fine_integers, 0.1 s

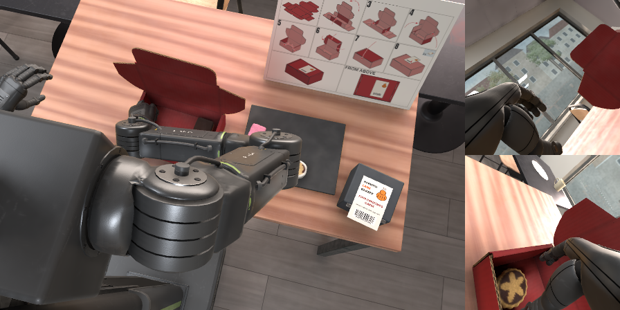R 328 9 897, 7 -12 -99, 87 49 0, 72, tips 12 -4 105, 19 81 107, 5 82 105, -8 34 55, -18 33 50. L 331 232 1014, 66 -25 -70, -62 34 -71, 48, tips 13 -9 104, 17 -69 106, 3 -70 105, -10 -70 102, -23 -72 92. Base. Camera 25 -288 1812, 29 7 -95, 22 -98 -1
32808,887,89665,15297,26020,-1119,7227,1231,-350,10470,1940,8054,10682,490,8220,10524,-806,3393,5541,-1759,3306,4961,33057,23169,101385,-13344,21538,-8425,4793,1286,-899,10416,1735,-6942,10552,317,-6963,10501,-1035,-6974,10210,-2338,-7172,9194,0,0,0

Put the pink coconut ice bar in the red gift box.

32914,-551,90520,15676,25880,-1068,7712,1231,-850,10370,2041,8654,10482,491,8720,10524,-807,3392,5551,-1740,3309,4968,33061,23177,101379,-13347,21540,-8428,4769,1273,-975,10454,1735,-6938,10555,320,-6887,10536,-1032,-6935,10212,-2339,-7111,9195,-1,5,0
